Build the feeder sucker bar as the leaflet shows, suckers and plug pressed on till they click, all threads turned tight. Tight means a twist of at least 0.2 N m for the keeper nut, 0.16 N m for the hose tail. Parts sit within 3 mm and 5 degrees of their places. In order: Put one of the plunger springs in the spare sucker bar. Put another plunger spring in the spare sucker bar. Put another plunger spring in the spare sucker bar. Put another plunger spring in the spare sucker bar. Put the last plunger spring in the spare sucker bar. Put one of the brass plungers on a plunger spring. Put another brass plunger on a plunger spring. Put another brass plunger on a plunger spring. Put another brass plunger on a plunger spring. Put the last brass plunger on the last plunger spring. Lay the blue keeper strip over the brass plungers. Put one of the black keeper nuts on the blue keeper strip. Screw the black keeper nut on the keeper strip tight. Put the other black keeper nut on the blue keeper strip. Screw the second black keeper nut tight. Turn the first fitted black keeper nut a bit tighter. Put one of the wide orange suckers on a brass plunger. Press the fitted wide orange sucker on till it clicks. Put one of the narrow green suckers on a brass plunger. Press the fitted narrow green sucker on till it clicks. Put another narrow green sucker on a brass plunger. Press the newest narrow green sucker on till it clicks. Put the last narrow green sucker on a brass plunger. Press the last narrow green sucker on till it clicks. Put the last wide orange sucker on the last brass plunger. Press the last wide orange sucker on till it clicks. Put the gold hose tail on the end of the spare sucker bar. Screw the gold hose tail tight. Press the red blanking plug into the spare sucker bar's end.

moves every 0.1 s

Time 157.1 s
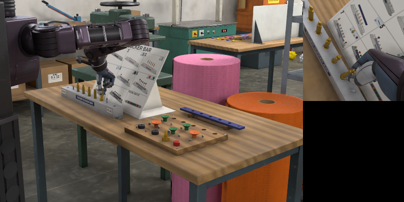C515 R448614705494599490549512586001t513528604i513548606m506537556r492535549l482535545e486544645

R495505494512500494500
R497505498
hold
R499501500
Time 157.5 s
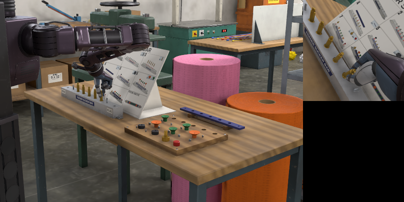C515 R447616703500600500549500587001t513528604i513548606m506537556r492535549l482535545e486548644

hold
hold
hold
Rt500503499i501496499
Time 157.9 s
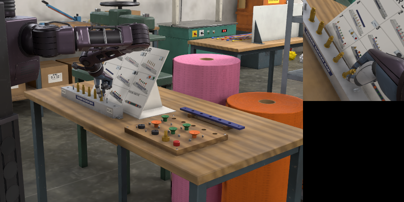C515 R447616703500600500549500587001t513528604i513548606m506537556r492535549l482535545e486548644

Rt499500500i500499500
Rt500498500i500502500
Rt500496500i499504500
Rt500493500i499508499m500500502r500500501l500500501
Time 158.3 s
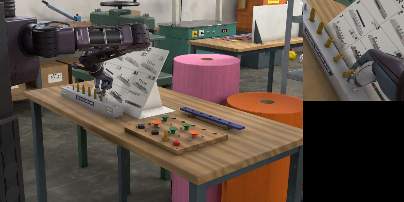C515 R447616703500600500549500587006t512525604i513551606m506537556r492535549l482535545e486548644

Rt500495500m500501503l500499503
Rt500498500i500504500r500500502
Ri500501500m500501503l500500502
R499496500r500500502l500500501
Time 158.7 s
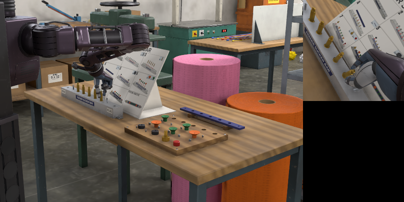C515 R447616703500600500549500587012t512522604i513557605m506537560r492535551l482534548e486548644

R499490500l500500501
R499484500m499500501r500500502l500500501e500486499
R499483499l500500501e499482500
R498487499r500500502e499485500
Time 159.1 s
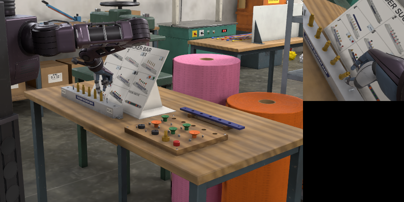C515 R447610703500600500549500587012t512522604i513556605m505538561r492535553l482534549e486543643

Rm500499501
R499497500r500499501
hold
Rr500499501
Rl501499501
Rt500497501i500505501m500500504
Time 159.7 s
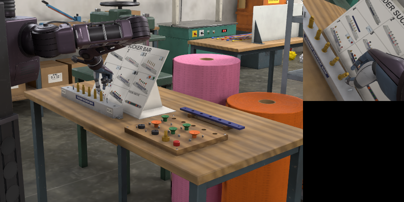C515 R447609703500600500549500587012t512522604i513556605m505537562r492534555l482534549e486541643

R499500500t500487502i500516502m499501518
Rt500476501i502525501m499519536
Rt500472498i505524499m500546538
Rt500479497i505517497m501546525
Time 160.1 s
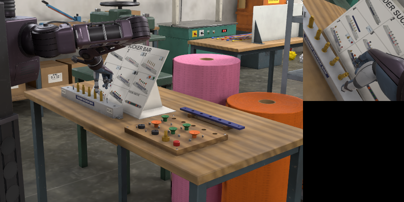C515 R447609703500600500549500587053t512501606i515580607m504553598r492534555l482533550e486542643

Ri505509497m501536507
Rm501517500
hold
hold
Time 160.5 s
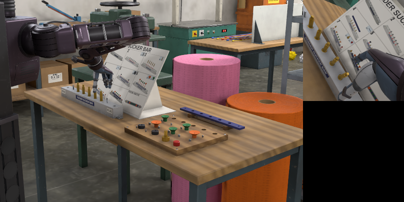C515 R447609703500600500549500587081t512490603i519586605m505589606r492534555l482533550e486542643

R500488499t500509501i501496500m500494499
R503477497500501500500t500516501i501490500m500488499e500479493
R514470490500502499500t500515501m500489500e504471479
R526471481500503499500t500512500m500488500e509477460
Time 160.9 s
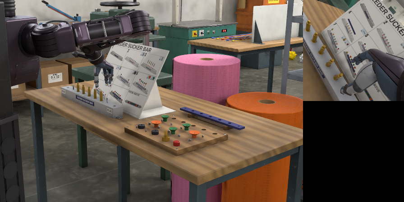C515 R449604702500600500550500587066t512501605i520578607m505581605r492534555l482533550e487535640

R536483471500504500500t500506500i500493499m500488500e513494444
R540495464500505500500t500506500i500490500m500489500e512511438
R539503459500505500500i500499500m499500500
R536505457500505500500t501509500i499500500m500500499r500500498l500500498
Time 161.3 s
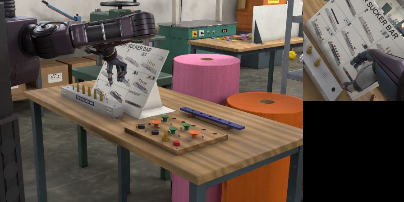C515 R463598690500600500555500583046t512510605i520569606m505568605r492534555l482533550e491537616

R533504455499505500500t501500500i500499500m500499500r499500500l500499500
R532504454499505499500t500503500i500494500m500495500r500500499l500500499
R532504453500505499500t500498500i500496500r500500501l500500501
R532505454500506500500t500503500i500500499m500499500
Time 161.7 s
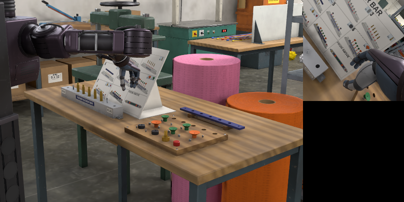C515 R477600672500600500561500580040t513514605i520567606m505567605r492534555l482533549e487547587

R536505457499506500500t500499500i500499500m500499500
R541505463499506500500
R547505471500506499500i500499500
R551505478500506499500e487509483
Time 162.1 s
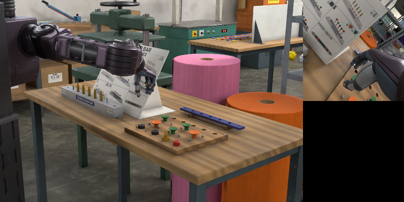C515 R495602654500600500567500574040t513513605i520566605m505565605r492534555l482533550e477555569

R554505488499505499500e498503497
R555505497499505500500m500501500e508497511
R555505505500505500500
R556505511500505499500
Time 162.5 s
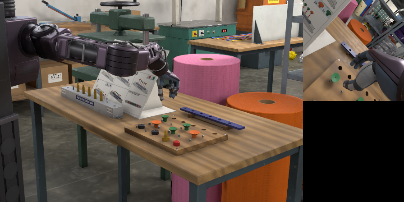C515 R515604651499600500572501569040t513513605i520566605m505565605r492534555l482533550e479554572

R555504516500505499500
R554504518500505499500
R554505519500505499500
R552510519
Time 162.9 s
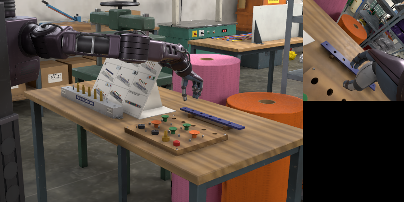C515 R537606656499600500576500564040t513513605i520566605m505566605r492534555l482533550e487547587

R548518519500502499500
R542525517
R528528512500501499500
R514526507
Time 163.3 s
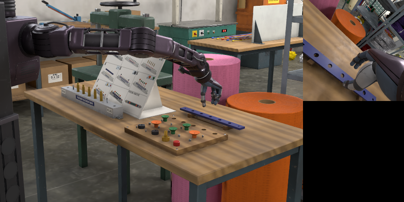C515 R557615663499600500578501562040t513513605i520566605m505566605r492534555l482533550e492548607

R503516503
R499506501
hold
hold
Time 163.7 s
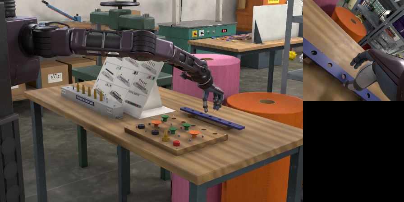C515 R558620664500600500578500562040t513513605i520566605m505566605r492534555l482533550e492550610

hold
hold
R497499501
hold
hold
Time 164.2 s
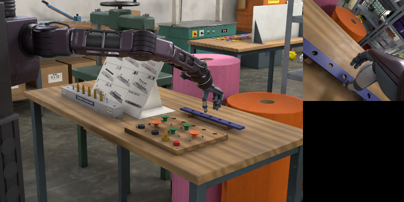C515 R558620664500600500578500562040t513513605i520566605m505566605r492534555l482533550e492550610

hold
R498504500
R498510500
R498515500
R499515500
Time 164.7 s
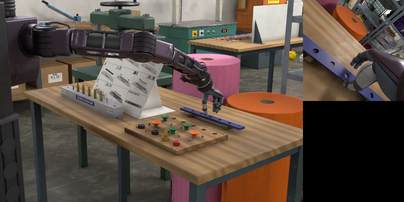C515 R558623664500600500578500562040t513513605i520566605m505566605r492534555l482533550e492552611

R498513500
R498509500
R498505500
hold
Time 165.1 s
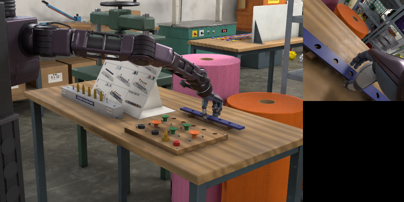C515 R558628664500600500578500562040t513513605i520566605m505566605r492534555l482533550e492555613

hold
Rt500505500i500495500m500495500
hold
Rt500505500
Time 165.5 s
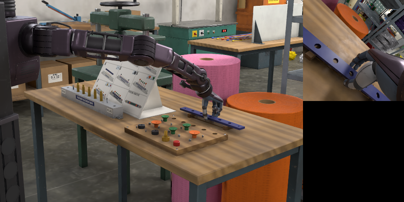C515 R558628664500600500578500562034t513516605i520562605m505563605r492534555l482533550e492555613

Rt500505500i500496500m500496500
Ri500496500m500496500
Rt500499499i500496500m500496500
Rt500501499i499500500m501500500
Rt500510498i499497499m500497499r500500499
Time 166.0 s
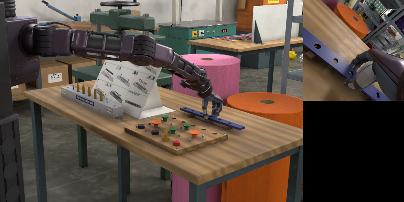C515 R558628664500600500578500562029t513518604i520559605m505559605r492534555l482533550e492555613

Rt501519496i499494499m500495498r500500497l500500498
Rt502523494i499490498m499491497l501500498
Rt502520494i499489497m500490496
Rt502520494i499488497m500489496r500500498l501501498
Rr500500498
Rr500500498l500500498
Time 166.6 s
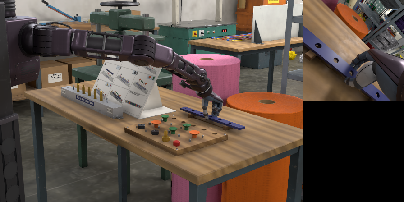C515 R558628664500600500578500562025t513521604i520558605m506558605r492534551l483534547e492555613

hold
Rr500500498l500500498
R498492500
R497480498
R491471489r500501498l500501499
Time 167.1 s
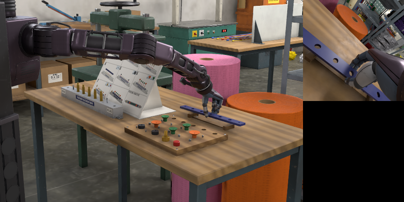C515 R558623664500600500578500562025t513521604i520558605m506558605r492534549l482534544e492553611

R480468474
R471473460
R466482452
R465491451r499501499l500501499
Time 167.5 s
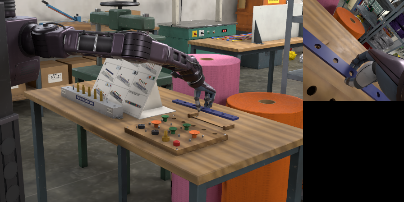C515 R547615648500600500578500562025t513521604i520558605m506558605r492535548l482534544e488548589

R464496450
R463497452
R461498453
R455497460
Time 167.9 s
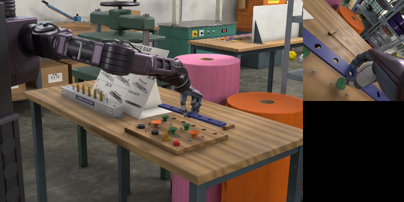C515 R532614629501600500578499562025t513521604i520558605m506558605r491535547l482535543e475553566

R449495471
R445494490e468505471
R445494510e480507484
R449493527
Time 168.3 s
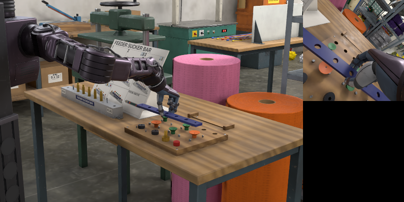C515 R511612627501600500578499562025t513521604i520558605m506558605r491535547l482535543e462556553

R454493539
R459494546
R464494549e533497531
R466494551e538495541
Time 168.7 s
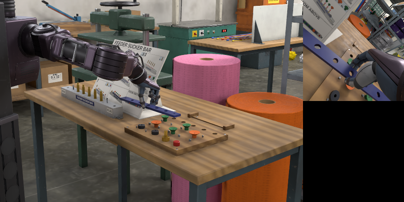C515 R495609644500600500578500562025t513521604i520558605m506558605r491535547l482535543e470555561

R468494552e541488552
R468494552
R467494552
R466494552
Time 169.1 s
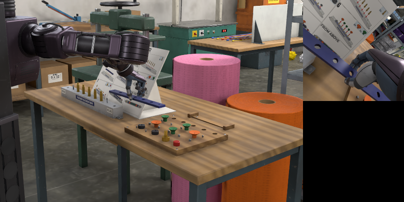C515 R484608662500600500578500562025t513521604i520558605m506558605r491535547l482535543e486549584

R466493551
R465493550
R464493550e503479579
R463494548e493472580
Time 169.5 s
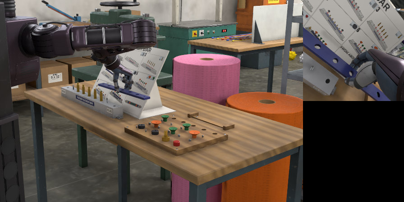C515 R469605685500600500578500562025t513521604i520558605m506558605r491535547l482535543e492542616

R462492547e483470578
R460492546e475469573
R458493544e466467569
R457493542e457465564
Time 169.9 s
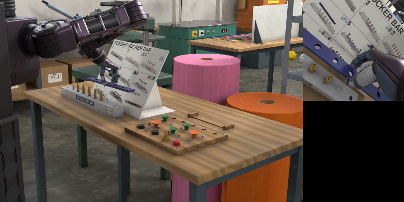C515 R453603703500600500578500562025t513521604i520558605m506558605r491535547l482535543e483529647

R455493541e450466558
R455496540e449477551
R455502539e455495545
R462511532e466510536
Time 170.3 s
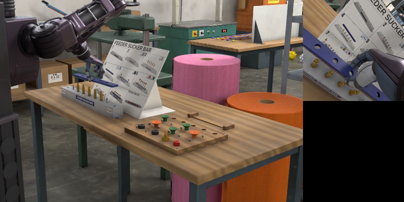C515 R436603720500600500578500562025t513521604i520558605m506558605r491535547l482535543e463520668

R475518521e478517525
R488517509
R496509502
hold
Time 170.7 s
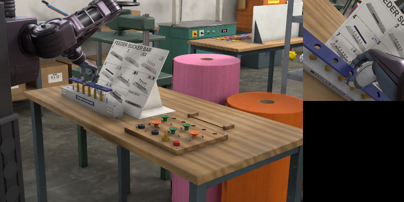C515 R431608724500600500578500562025t513521604i520558605m506558605r491535547l482535543e457525675

R499499499
hold
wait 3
R500499499
hold
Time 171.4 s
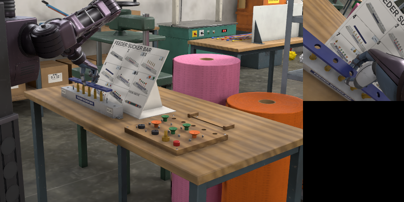C515 R431608724500600500578500562025t513521604i520558605m506558605r491535547l482535543e457525675

hold
hold
R498498499
hold
R498499499500501501500
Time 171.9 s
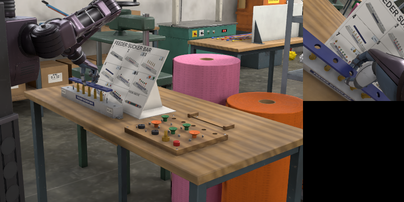C515 R432608723500600500578500562025t513521604i520558605m506558605r491535547l482535543e457525675

R499500499
R499501499501500501500
R499501499
R498503499
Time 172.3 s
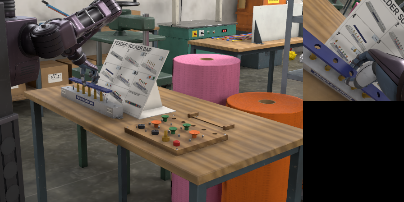C515 R431609723498600501578501562025t513521604i520558605m506558605r491535547l482535543e458526675

R499504499
R499505499
R499505500
hold
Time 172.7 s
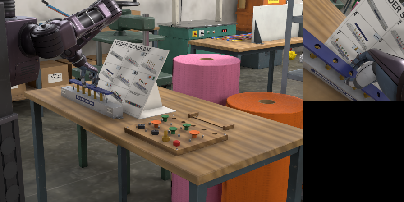C515 R431611723498600501578501562025t513521604i520558605m506558605r491535547l482535543e458528675

hold
R499499499
hold
hold
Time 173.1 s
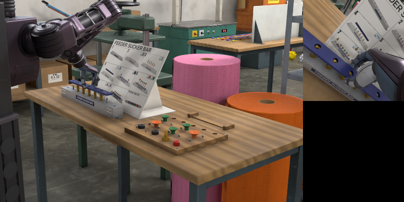C515 R432612723498600501578501562025t513521604i520558605m506558605r491535547l482535543e458528676

R498500500
hold
R498501500
R498501500
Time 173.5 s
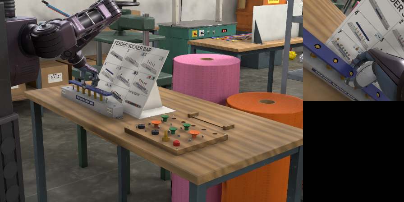C515 R431612723498600501578501562025t513521604i520558605m506558605r491535547l482535543e458528676

R498501499
R498500498
R499501498
R500501499t503521494m499491497r500501500
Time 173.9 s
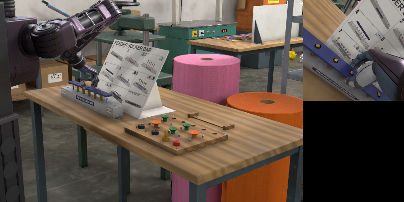C515 R431613723498600501578501562025t513521604i520558605m506558605r491535547l482535543e458529676

R500503500
R499505500
R498506500
R498507500
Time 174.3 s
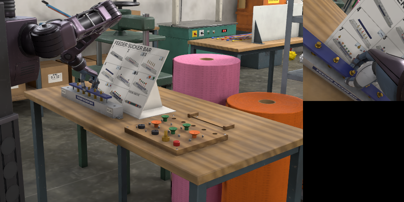C515 R431615723498600501578501562025t513521605i520558605m505558605r491536547l482535543e458531677

R499507499
R499508499
R499508499e497504503
R499507500
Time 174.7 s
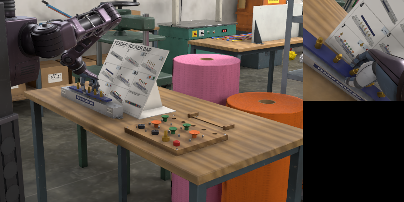C515 R431619723498600501578501562025t513521605i520558605m505558605r491536547l482535543e457533677

R499504500
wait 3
Rt501511498i500494499m500495499
Rt500499500i500499500m500499500
Rt500498500i500502500m500502500
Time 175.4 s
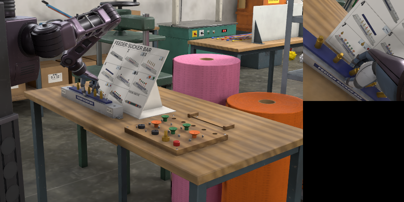C515 R431620723498600501578501562027t513519605i520559606m505559605r491536547l482535543e457534678

Rt500496500i500504500m500504500
Rt500494500i500507500m500507500r500500501l500500501
Ri500505500m500505500r500500503l500498504
Rt500497500m500502500r500499503l500499503
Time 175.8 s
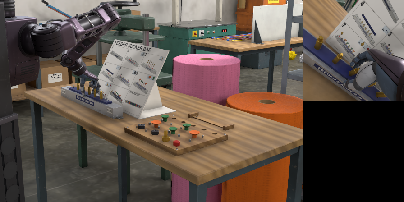C515 R431620723498600501578501562039t513513605i520565606m505565605r491536549l481534545e457534678

Rr500498505l501498504
R499494499t499501500r500499503l500500502
R499483499r500500503
R503472495t500505499i500498499m500498499r500499503l501500502
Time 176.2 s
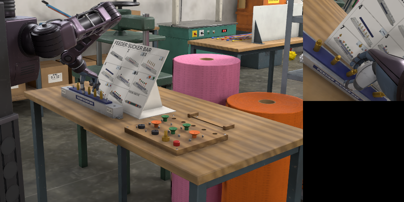C515 R431617723498600501578501562039t513514605i520565606m505565605r491535553l481534548e457532677

R512464488500499500500t501511498i499494499m500495499r500499501l501499501
R523469478500497500500t500505499i500497500m500498500r500499502l501499502e525472470
R532484468500496500500t500511498i500495499m500495499r500500499l500500499e530481465
R536499461499495500500t499495501i500501501m500501501r500500501l500500501e534492461
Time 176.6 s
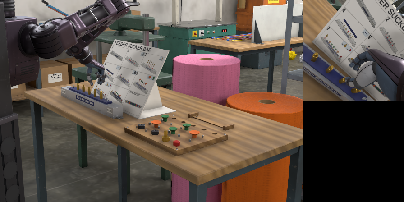C515 R441606713498600501576501565023t513524603i520560605m505560604r491534554l482533549e466522667

R537505458499494500500e535498457
R536506457500494499500t500493501e536503452
R535505456500494499500i500501500e539515442
R533505456499494499500e541528430
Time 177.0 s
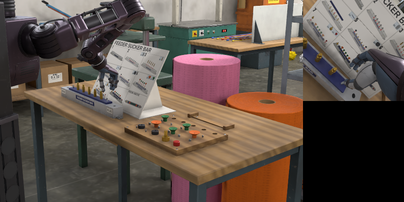C515 R456609696499600501570500572032t513517604i520562606m505562605r491534555l482533550e481524647

R533505456499494500500e536536419
R533505456500494500500e525538412
R533506455500494499500e513538407
R532506455500494499500e500539406
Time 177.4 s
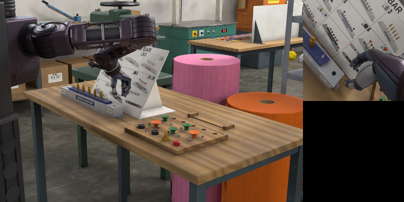C515 R470611678499600500563500578033t513517604i520562606m505562605r491534555l482533550e492539613

R531506455500494499500e486535409
R531505454500494500500e475530414
R530505453500494500500e468522422
R528505452500495499500e464512433
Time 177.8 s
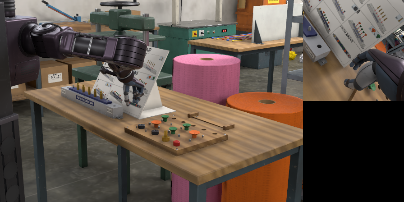C515 R481613662499600501557500582033t513517604i520562606m505562605r491534555l482533550e483551579

R526506450499495499500e461506442
R521506449499496499500
R514506448
R507510455
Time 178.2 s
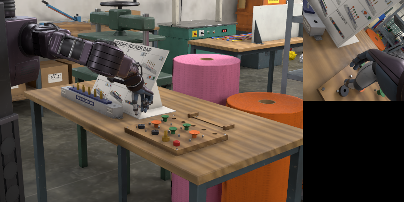C515 R490615641500600500553500585033t513517604i520562606m505562605r491534555l482533550e467552558

R503514469
R501513484499499500500
R500508495
hold
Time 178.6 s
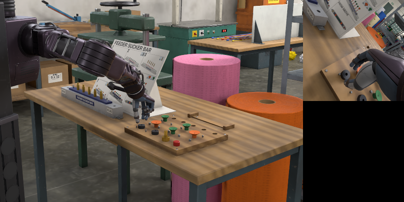C515 R491620632500600500552500585033t513517604i520562606m505562605r491534555l482533550e462550553

hold
hold
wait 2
R500500503
hold
